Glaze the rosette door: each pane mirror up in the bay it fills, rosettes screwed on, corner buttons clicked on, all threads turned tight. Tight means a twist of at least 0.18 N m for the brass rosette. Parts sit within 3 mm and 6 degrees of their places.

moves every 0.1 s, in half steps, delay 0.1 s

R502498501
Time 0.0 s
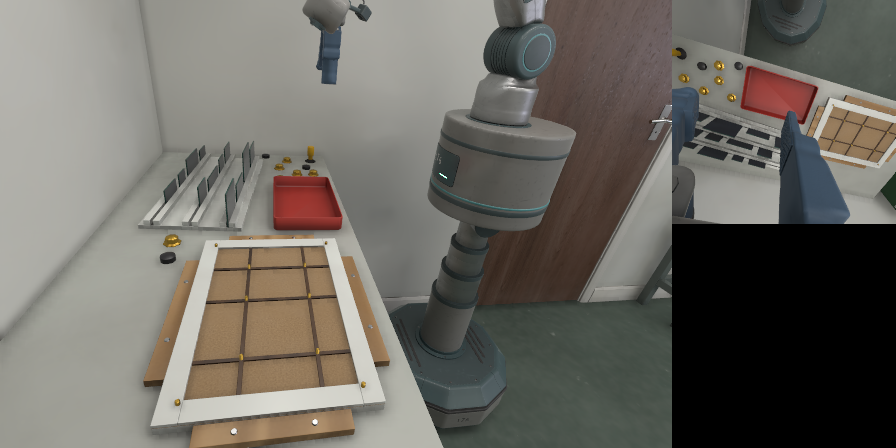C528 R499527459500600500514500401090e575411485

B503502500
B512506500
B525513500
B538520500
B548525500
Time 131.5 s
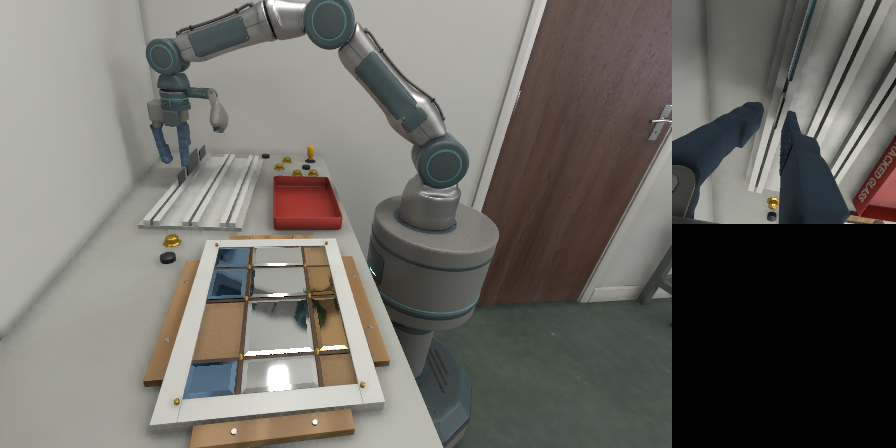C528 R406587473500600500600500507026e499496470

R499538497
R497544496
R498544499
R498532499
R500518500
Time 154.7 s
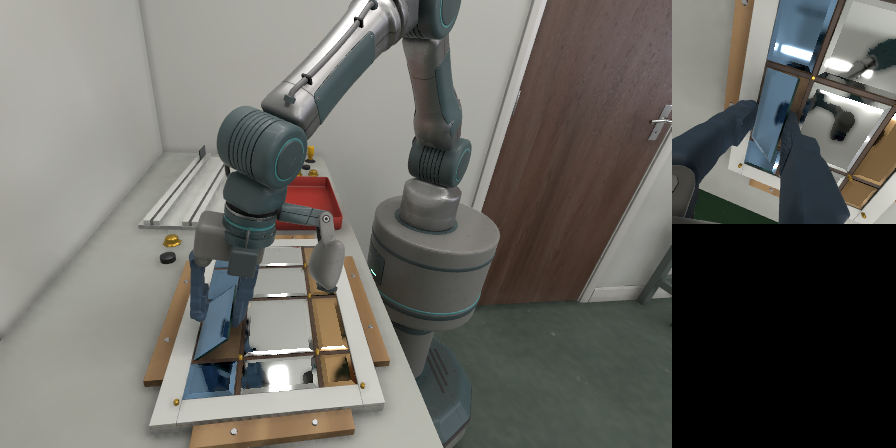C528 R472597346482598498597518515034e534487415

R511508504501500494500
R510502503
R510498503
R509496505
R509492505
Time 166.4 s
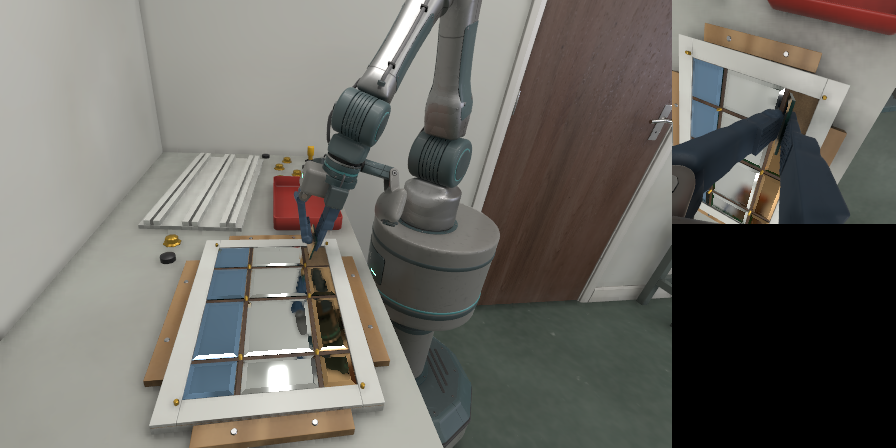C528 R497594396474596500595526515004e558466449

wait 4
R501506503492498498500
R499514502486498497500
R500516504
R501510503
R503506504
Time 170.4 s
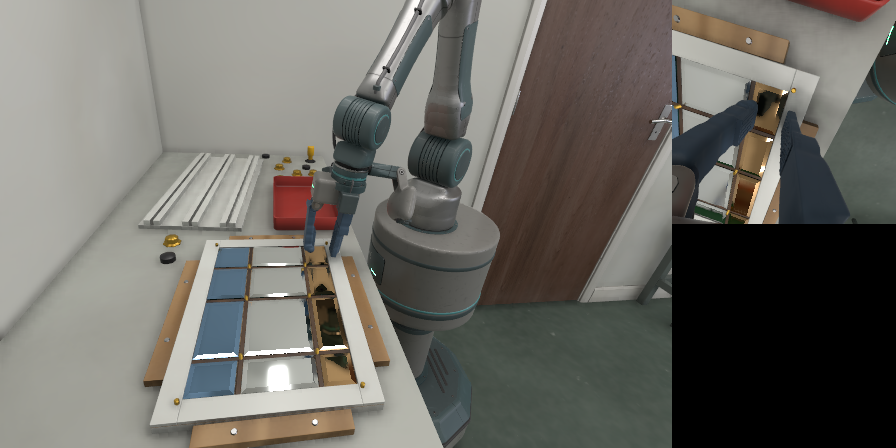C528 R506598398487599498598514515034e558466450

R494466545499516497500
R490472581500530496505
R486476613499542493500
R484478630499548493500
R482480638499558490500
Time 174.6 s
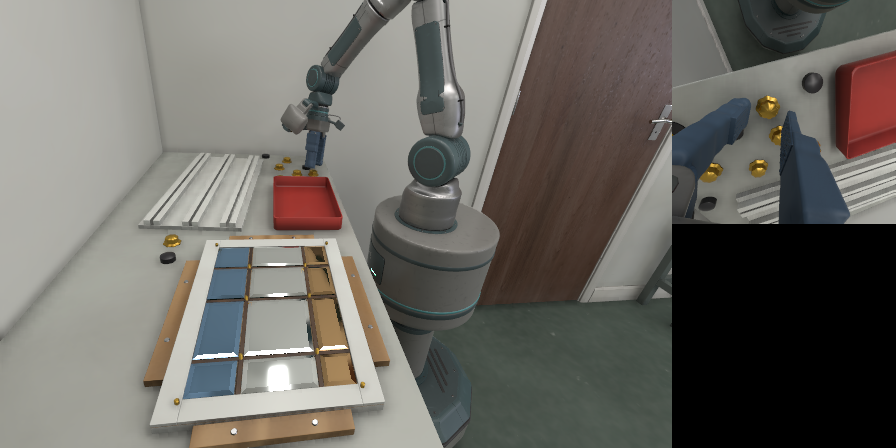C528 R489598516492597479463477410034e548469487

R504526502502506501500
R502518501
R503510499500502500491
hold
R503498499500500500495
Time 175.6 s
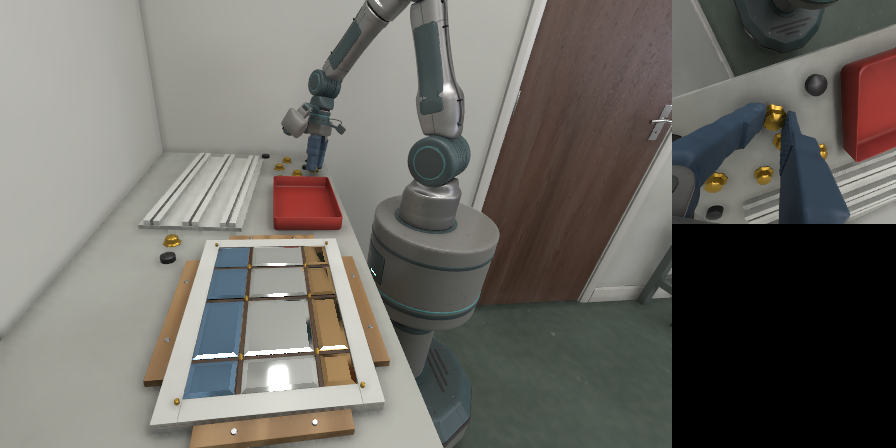C528 R490596514492598480464478409024e552468483

R512416402498440499500
R516432383498422499500
R517452373498408499500
R518476366498396499500
R517490364496392498500
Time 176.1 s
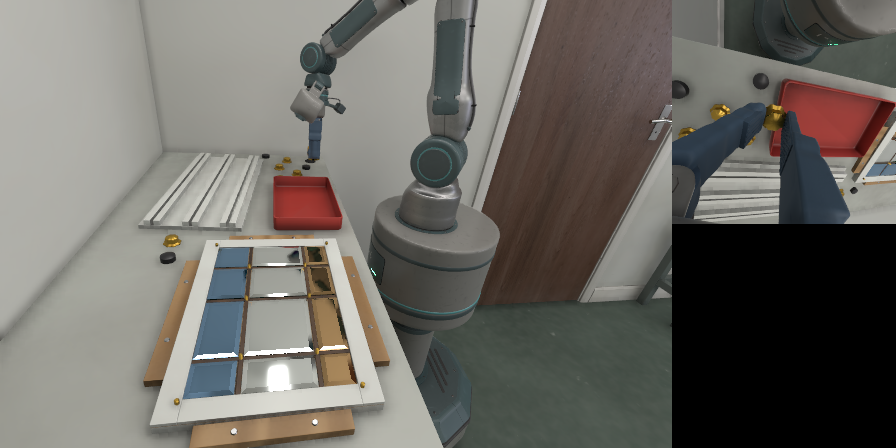C528 R492580488505598480524479405024e563464470

R517498364496392498500
R516498365496392500500
R516498365497392501500
R515498367498392499500
R513498368498392499500
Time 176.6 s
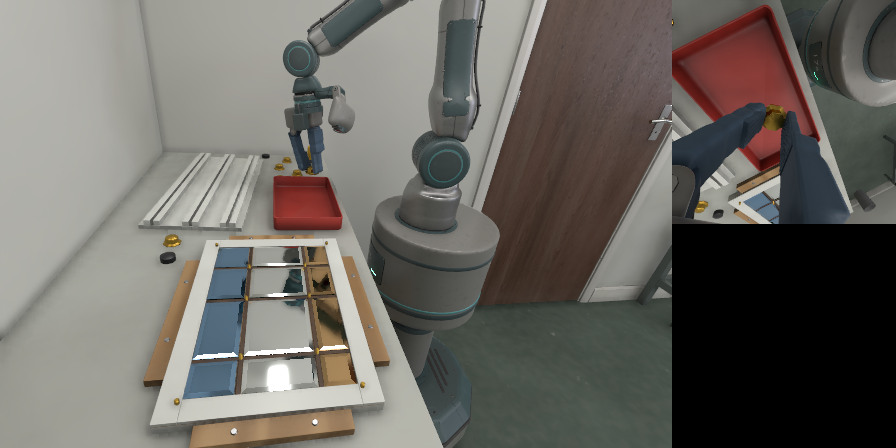C528 R496580458520598491587478455024e562464466

R513500368496392498500
R513498368496392498500
R513500368498392499500
R512498365498392499500
R510498364498392499500
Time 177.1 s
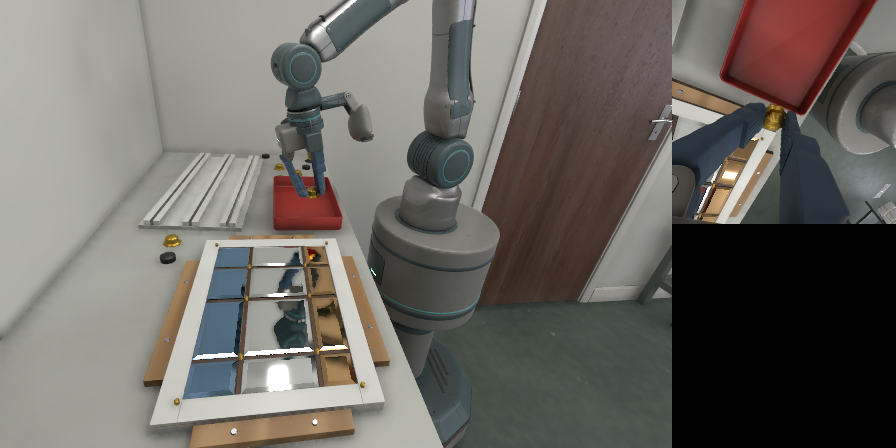C528 R498580422519597513583477551024e554466454

R509498366498392499500
R509500366498390499500
R509500366498390499500
R507500365498392499500
R507500365497392501500
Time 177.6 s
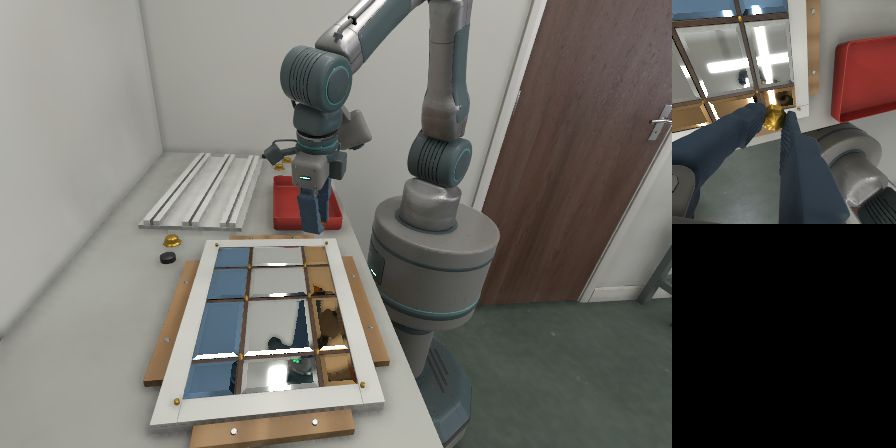C528 R500580389502597524508476597024e550471437

R508500363497392501500
R508510363497396501500
R508524363498402499500
R509538375498416499500
R507542395497432501500
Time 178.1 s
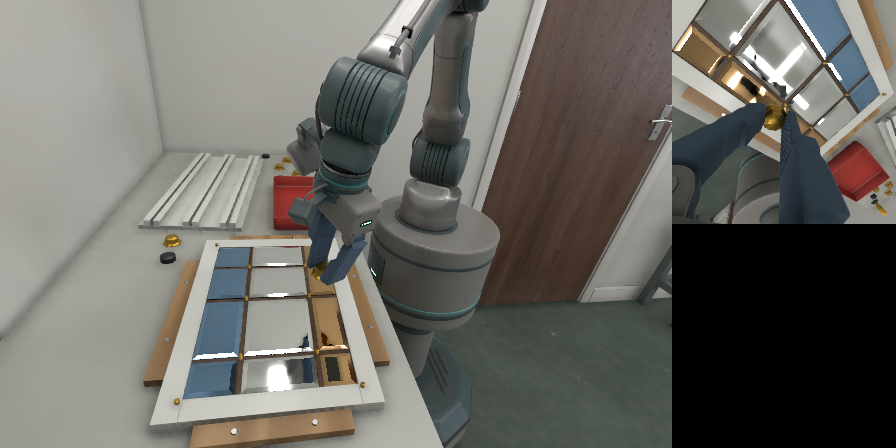C528 R501583355484597517430477567024e550479419

R505540432496456500500
R503532465496478500500
R501520489497492501500
hold
hold
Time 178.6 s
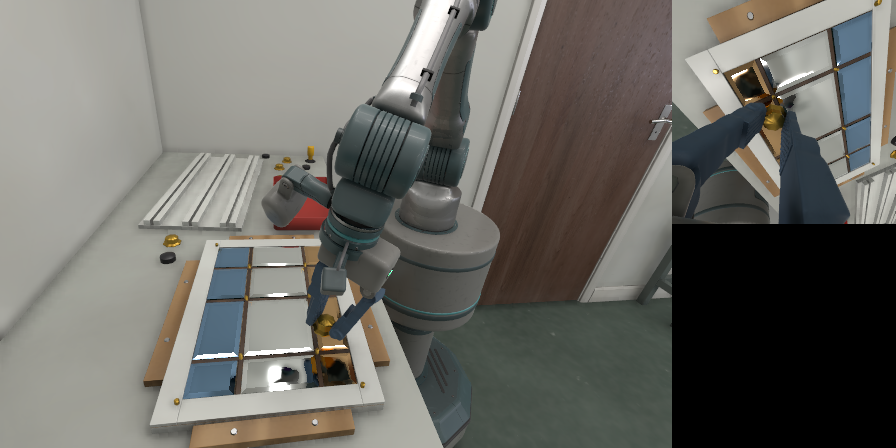C528 R502591342480597511414477547024e549483412

hold
hold
hold
R501496503
R500496504
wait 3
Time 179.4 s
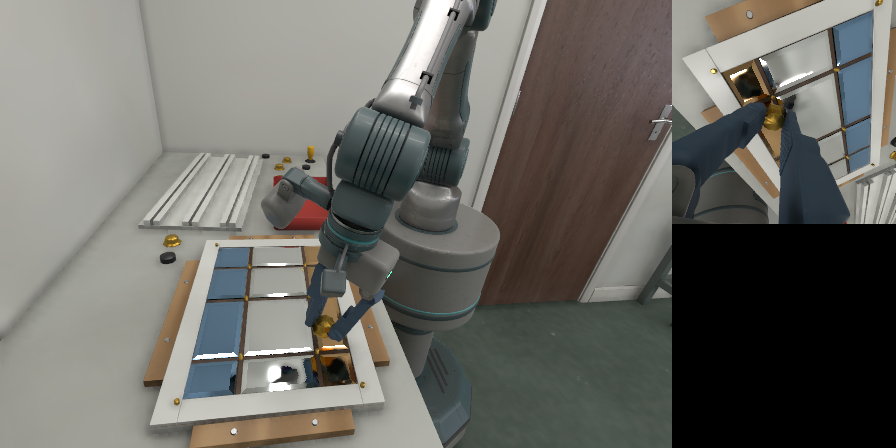C528 R502591343480597511415477547024e549483413

R501498503500500500490
hold
hold
R504496502
hold
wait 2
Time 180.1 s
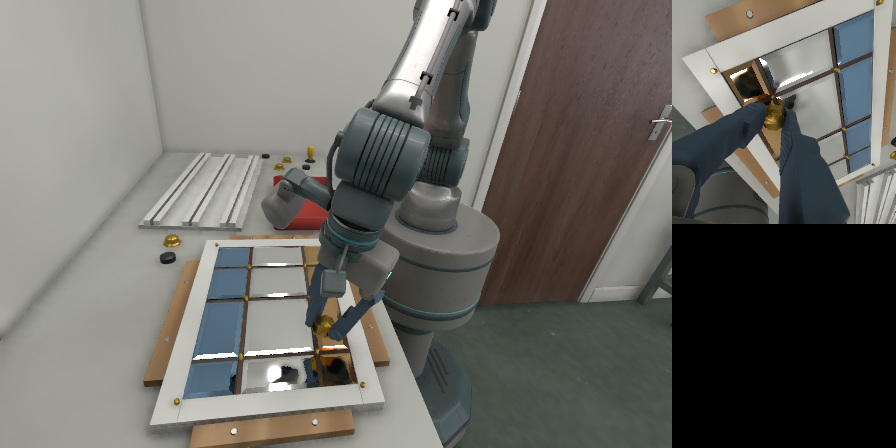C528 R502591343480597511415477547024e549483413

R497506494
R492516485498500499500
R493522480
R492520485
R498514492
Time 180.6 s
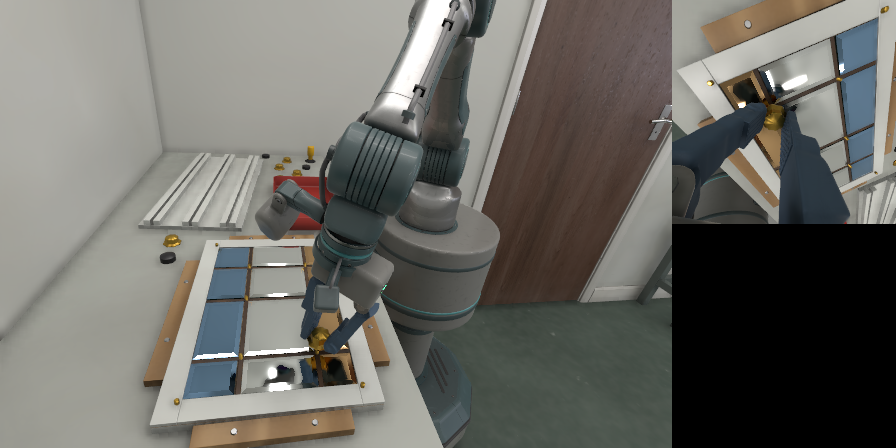C528 R500596339481598511414478547024e547486409

R501508498
R502506501
R503506504500504500500
R502504505500522500500
R505502507500548500500
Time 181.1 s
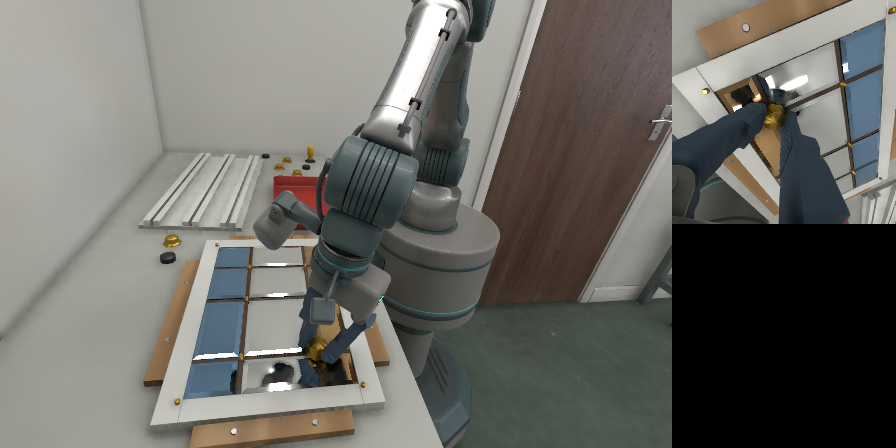C528 R500598339481598511417478551023e546487407

R509502509500580500500
R513502509500606500500
R516502509498620499500
R517502507498622499500
R519502503499622497500
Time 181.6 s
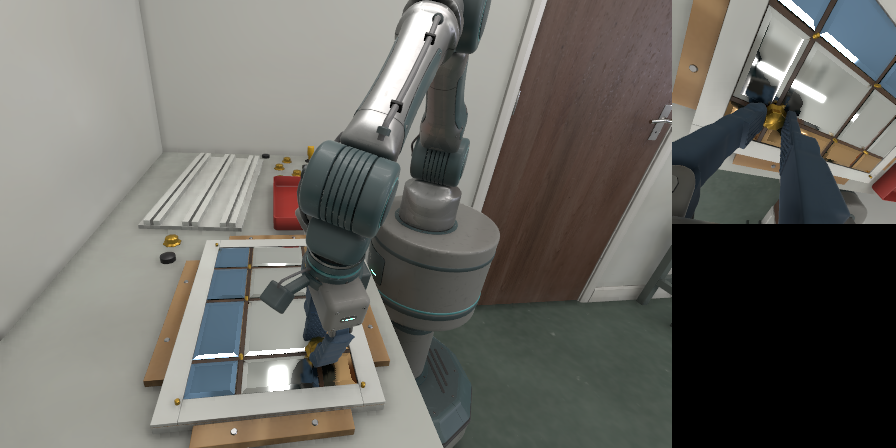C528 R502598340496598521485478596023e542492404

R518502501499622497500
R518502496499622497500
R517502493500622500500
R514502492500622500500
R513502489498622499500
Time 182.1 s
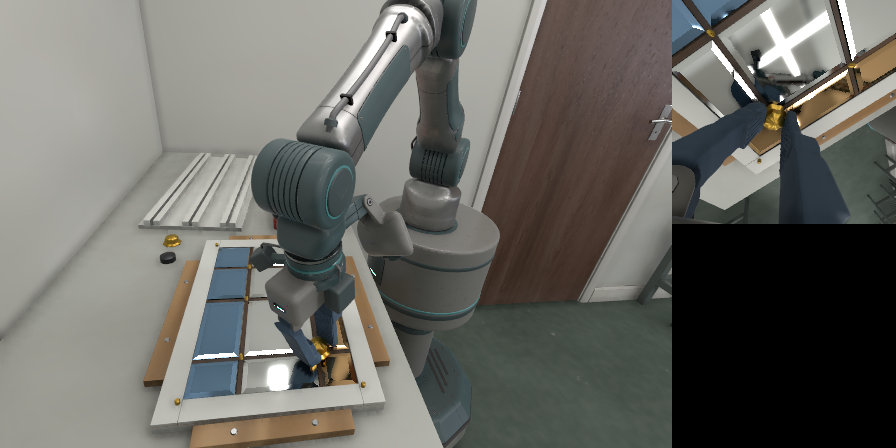C528 R506598339516598514576479562023e538493405

R509502487498622499500
R506500485498622499500
R503500486499622497500
R499500486498622499500
R496500486498622499500
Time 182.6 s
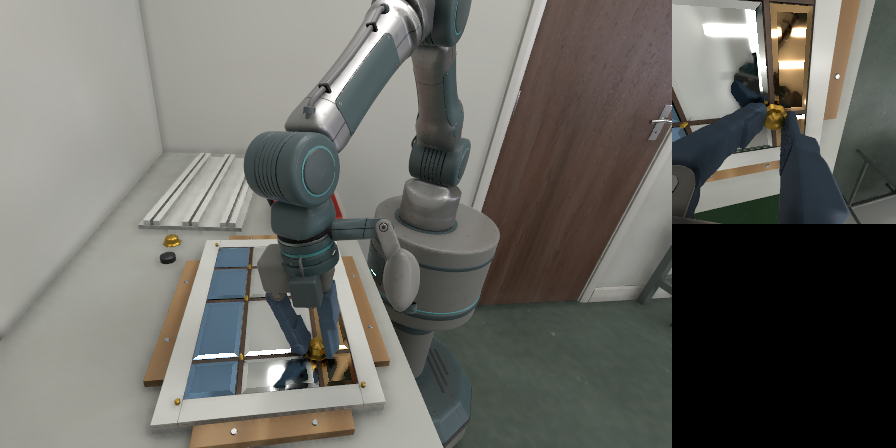C528 R506598336521598495594479475023e537489410

R493500487498622499500
R491500491498622499500
R490500493498620499500
R489500496498620499500
R488500498498618499500
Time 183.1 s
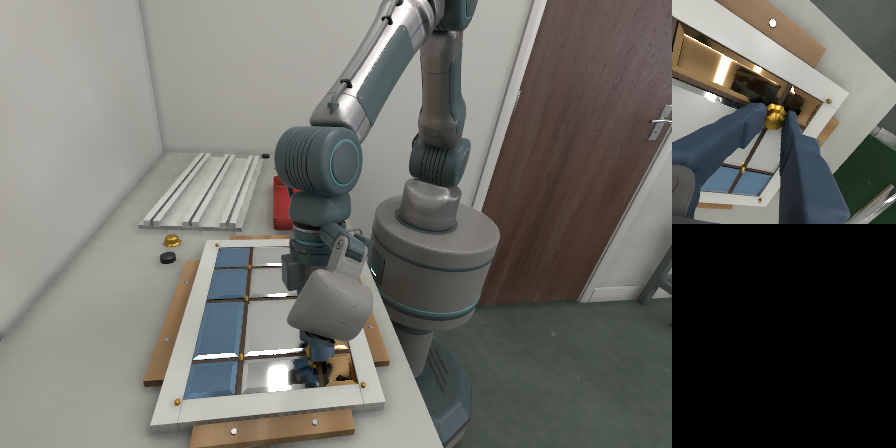C528 R503598333503598479517479404023e542483416

R487500502498614499500
R488500505498612499500
R489498508498612499500
R493498510497612501500
R493496512497612501500
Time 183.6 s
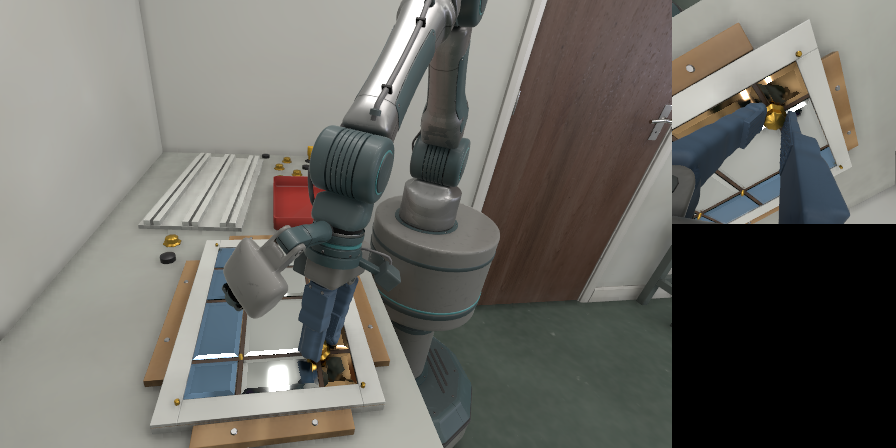C528 R500598335485598485430479432023e546482415

R495496513497616501500
R497496514498608499500
R500494512500588500500
R501494510500556500500
R502494505499526502500
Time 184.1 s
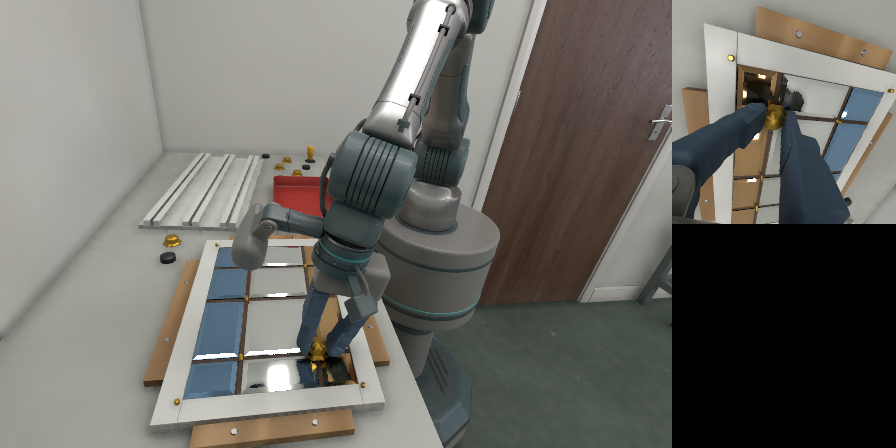C528 R499598337479598501402479502023e547484411

hold
hold
R501494503500500500500
hold
R501496503
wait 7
R501496503500500500510
hold
hold
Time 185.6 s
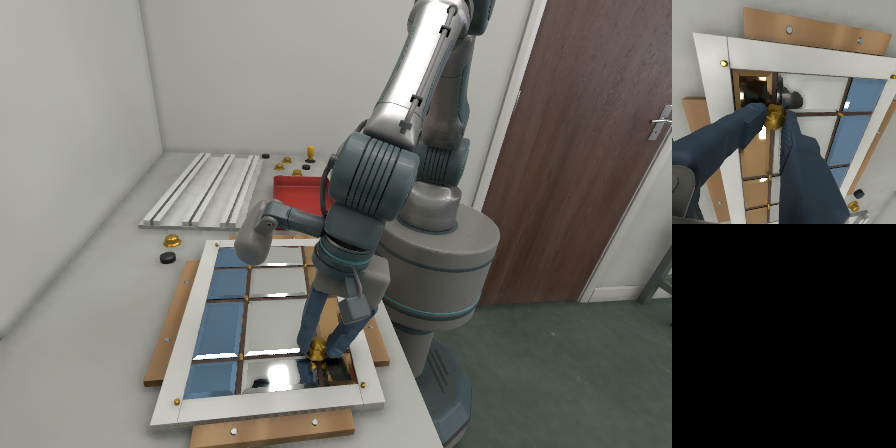C528 R499597337478598501403478506033e547484411

hold
hold
R501498498500486500500
R498498495499462497500
R500498491500430496500
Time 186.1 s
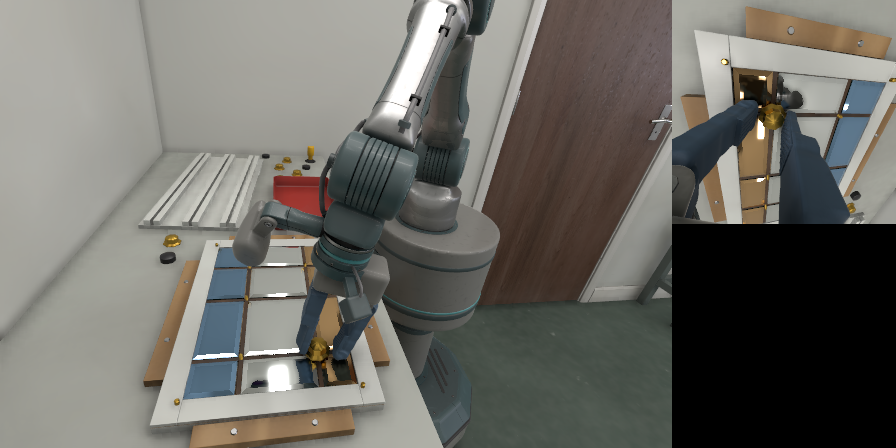C528 R499598337478598500402478500033e547485411

R504496489501402498500
R508496486500386500500
R511496488499384502500
R514496492498388499500
R515496494500388500500
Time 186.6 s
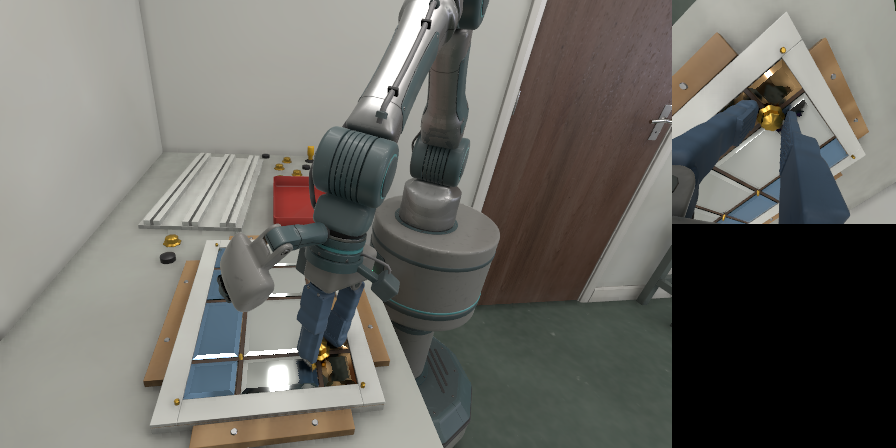C528 R501598333489598484444480419033e546482415

R516496495500388500500
R516498500500386500500
R519498503498382499500
R518498505498380499500
R518496510500378500500
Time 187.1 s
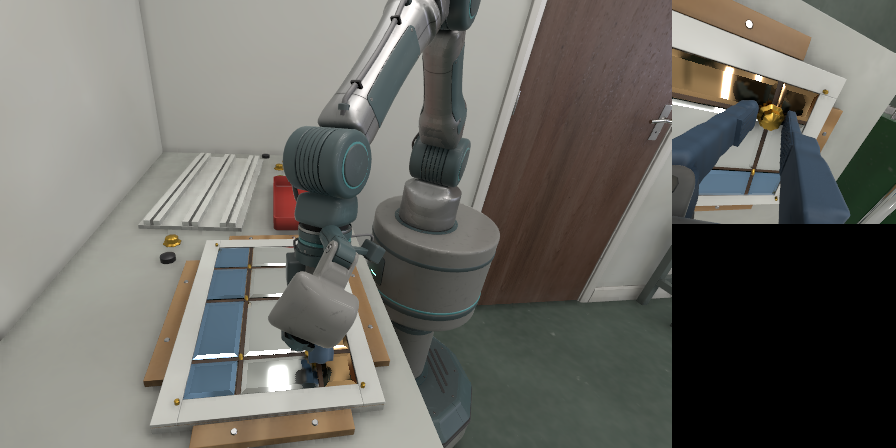C528 R505598333507598482538480409033e542484415

R514496512500376500500
R514498517500376500500
R510498519500378500500
R507498520500378500500
R503498520500376500500
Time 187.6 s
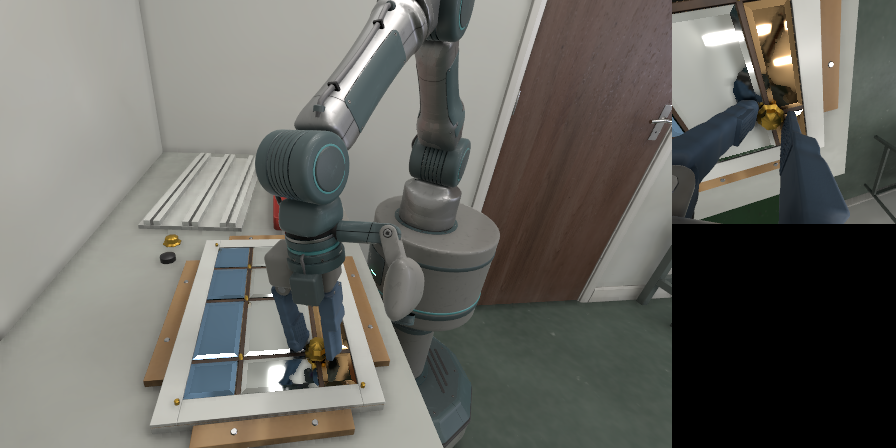C528 R507598336519598497597481489033e538488410

R499498518502376501500
R495498518502378501500
R491496516502378501500
R487498516502378501500
R487496511502378501500
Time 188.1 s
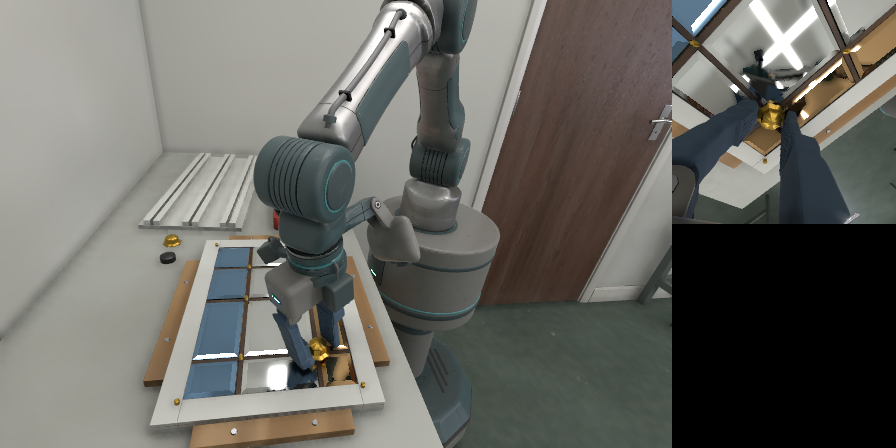C528 R505598340511598516557480580033e539492405

R485498508500378500500
R485498503500382500500
R489500499501404503500
R495498497501430503467
R498498499499462502500
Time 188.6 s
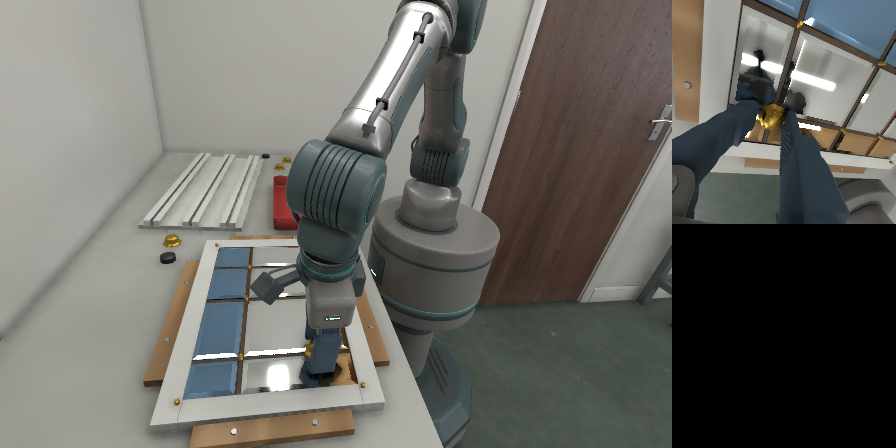C528 R502598340495598519473480594033e543491404

R500498500
R502498501500500500500
hold
R501498503
R501498503500506500500
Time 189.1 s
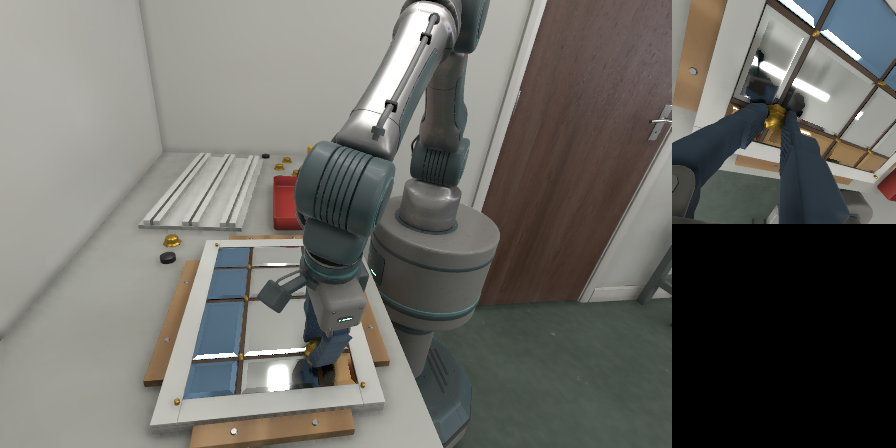C528 R502598340493598519468480592022e543491404

R504498502500526500500
R508498502500554500500
R511498501498586499500
R513498500498608499500
R514498499500620500500
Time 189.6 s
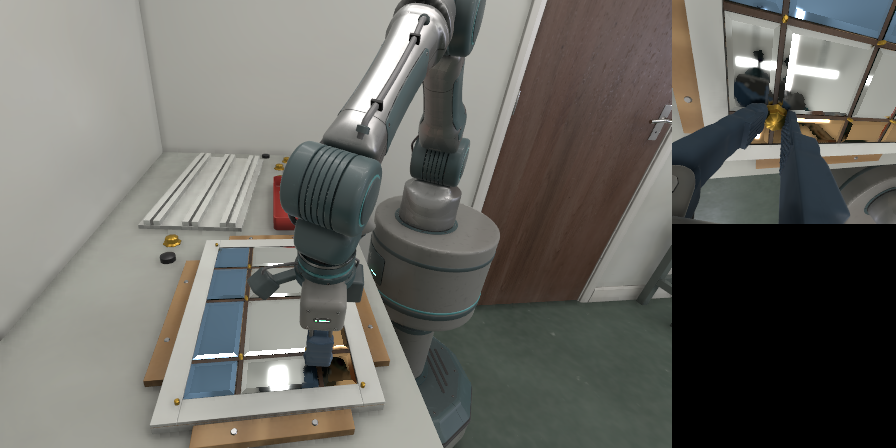C528 R504598340504598520519480596022e540493404

R514498496500624500500
R513498493500624500500
R511498492498622499500
R509498491498622499500
R506498489500622500500
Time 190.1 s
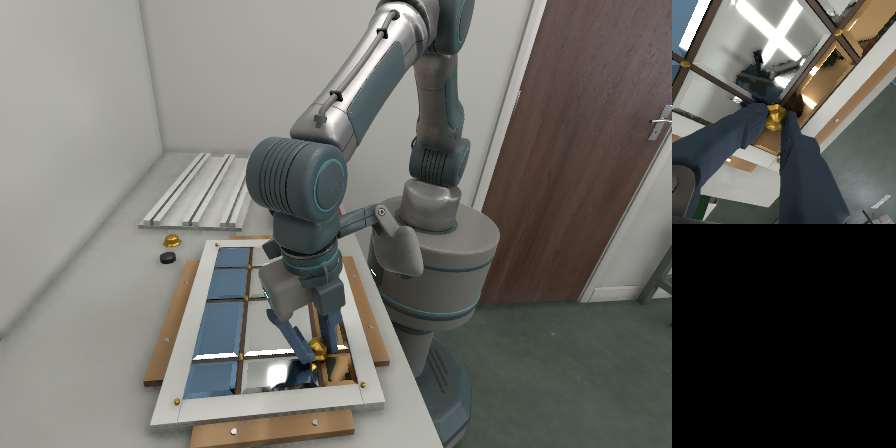C528 R506598338519598506593480530022e537491407

R504498489500622500500
R501498489500622500500
R499498490500624500500
R496498491498624499500
R495498493498622499500
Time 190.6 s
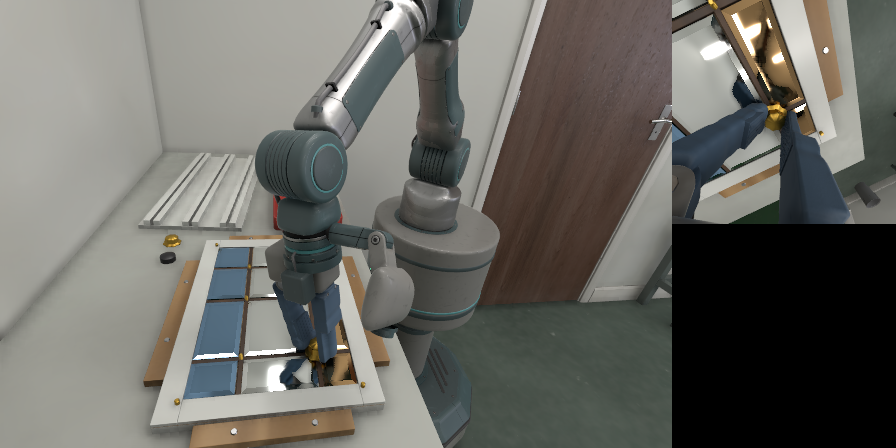C528 R505598334514598486571480432022e539486413

R494498494498622499500
R492498498498620499500
R491498500498618499500
R490498501498614499500
R492498502500612500500
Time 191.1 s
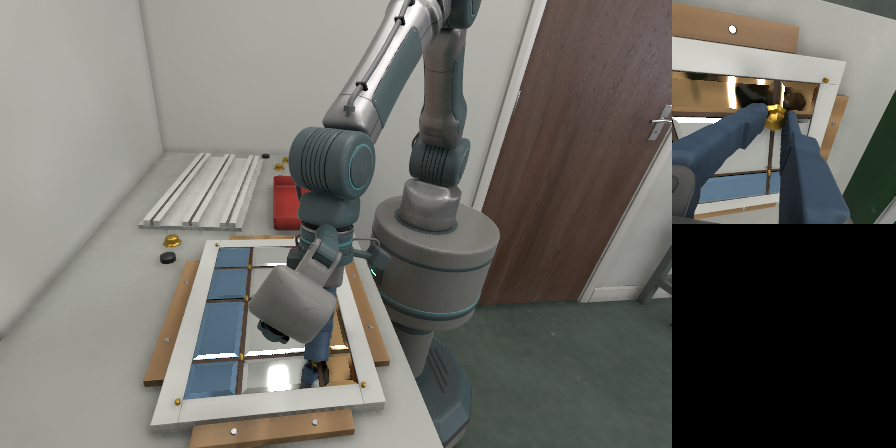C528 R502598334496598481478480404022e544482416

R493498505500612500500
R493498508498612499500
R495498509498614499500
R496498511500618500500
R499498511500606500500
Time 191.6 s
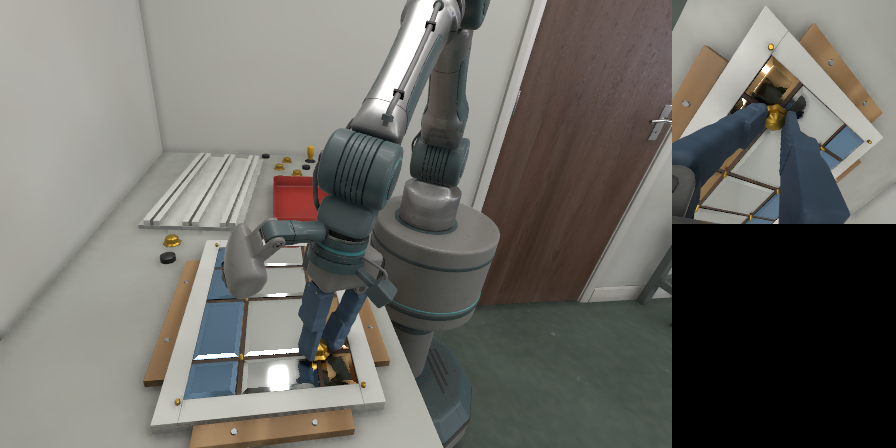C528 R500598336482598493408480465022e547483413

R500498509500584500511
R502498505500552500500
R502498501499524502500
hold
R502498501500500500500
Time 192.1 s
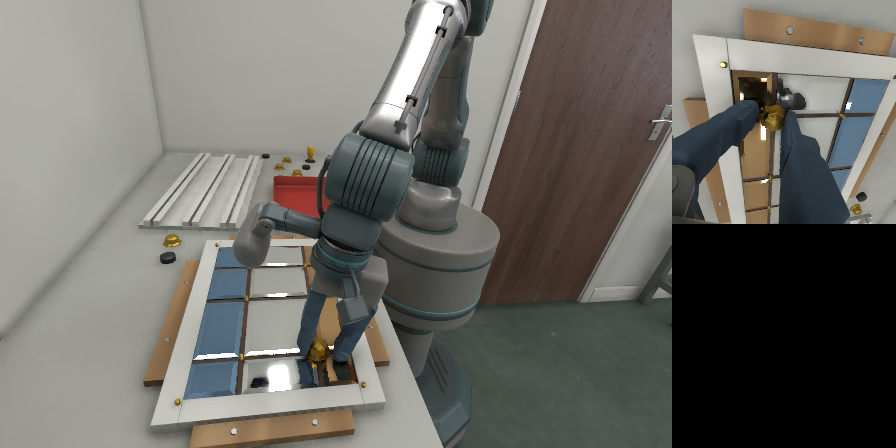C528 R499598337480598501402480506033e547485410

hold
hold
R499496497500476500500
R497494494500448500500
R499494490500416500500
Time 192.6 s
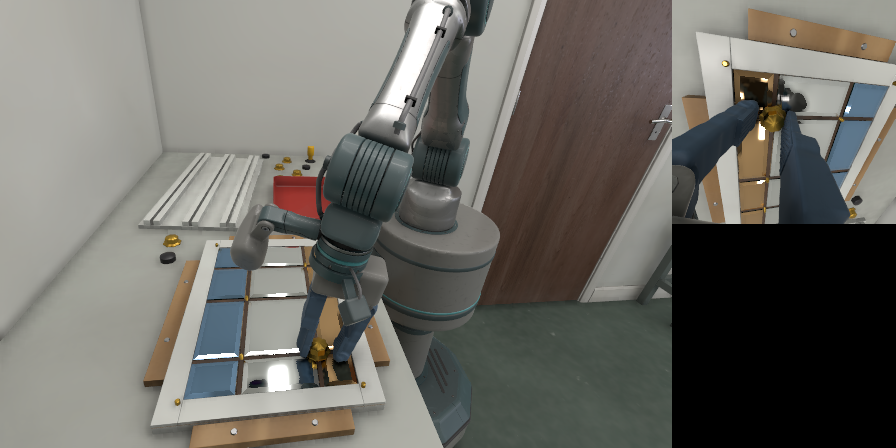C528 R499598336481598498402480491033e547485411

R504496489499394502500
R510496490499382502500
R513496489499382502500
R514496492500382500500
R515498494500384500500
